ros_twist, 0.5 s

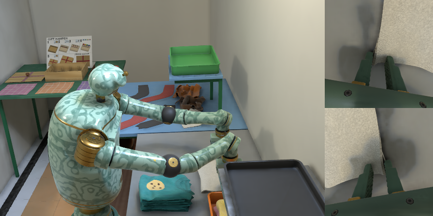R 641 -72 32, -1 1 -100, 100 -1 -1, 22. L 639 176 28, -3 0 -100, -100 1 3, 22. Base. Camera 424 -1491 1027, -4 92 -40, 100 2 -5

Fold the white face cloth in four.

right_twist: {linear: {x: 0.013, y: 0.000, z: 0.036}, angular: {x: 0.01, y: -0.05, z: 0.00}}
right_gripper: {position: 0.028}
left_twist: {linear: {x: 0.013, y: 0.000, z: 0.040}, angular: {x: -0.01, y: -0.06, z: 0.00}}
left_gripper: {position: 0.027}
cmd_vel: {linear: {x: 0.000, y: 0.000}, angular: {z: 0.000}}
